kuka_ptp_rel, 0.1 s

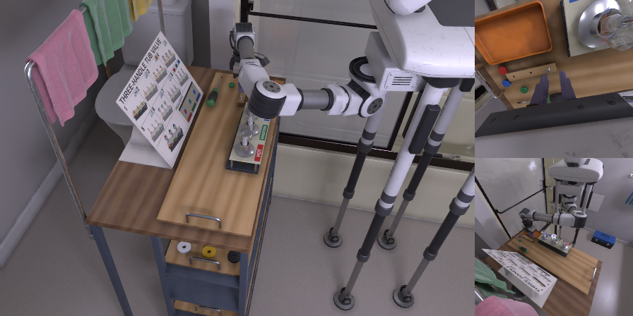R joints -29 104 85 114 75 89 106, 620 -221 106, 0 0 -100, 21 98 0, 23. Torso joints 596. Camera 663 1103 1096, -2 -69 -72, -100 1 2

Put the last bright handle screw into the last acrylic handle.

PTP_REL {A1 0.45, A2 -0.45, A3 0.76, A4 -0.10, A5 0.71, A6 -0.48, A7 -0.21}
